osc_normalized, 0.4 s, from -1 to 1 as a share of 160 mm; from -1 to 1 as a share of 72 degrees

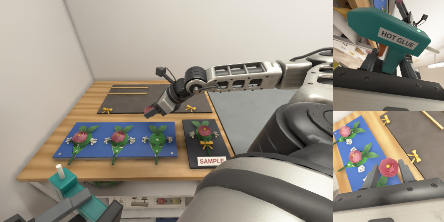R 419 -304 947, 64 31 -71, 43 -90 0, 48. L 268 -15 973, 0 -98 -18, 0 -18 98, 52. Base. Head -46 40. Camera 99 -61 1278, 54 -55 -64, -71 -70 0

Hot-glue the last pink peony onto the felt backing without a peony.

[-0.409, 0.207, 0.005, -0.002, -0.004, 0.222, 0.19, 0.000, 0.000, 0.000, 0.000, 0.000, 0.000, 0.06, 0.000, 0.000, 0.000, 0.000, 0.000]
